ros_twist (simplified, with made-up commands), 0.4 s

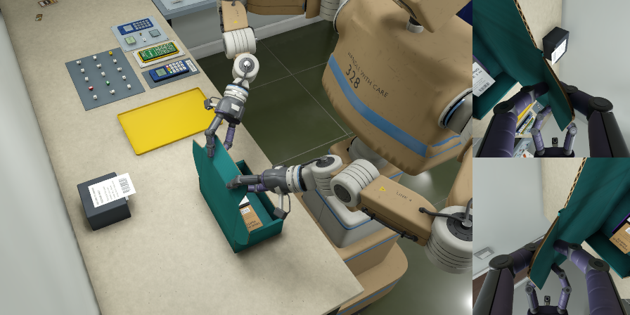R 515 -58 224, 66 57 -49, -60 0 -80, 4, tips 0 -10 145, 0 10 146. L 515 55 225, 66 -57 -49, 60 0 80, 4, tips 0 10 146, 0 -11 147. Base. Camera 786 569 1053, -30 -55 -78, -89 45 2

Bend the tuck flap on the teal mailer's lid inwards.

right_twist: {linear: {x: 0.019, y: -0.150, z: 0.006}, angular: {x: -0.46, y: 1.25, z: -0.31}}
right_gripper: {position: 0.004}
right_thumb: {thumb_x: 0.000, thumb_y: -0.001, thumb_z: 0.003}
right_index: {index_x: 0.000, index_y: 0.004, index_z: 0.003}
left_twist: {linear: {x: 0.019, y: 0.148, z: 0.009}, angular: {x: 0.47, y: 1.23, z: 0.31}}
left_gripper: {position: 0.004}
left_thumb: {thumb_x: 0.000, thumb_y: 0.003, thumb_z: 0.000}
left_index: {index_x: 0.000, index_y: 0.000, index_z: 0.000}
cmd_vel: {linear: {x: 0.000, y: 0.000}, angular: {z: 0.000}}
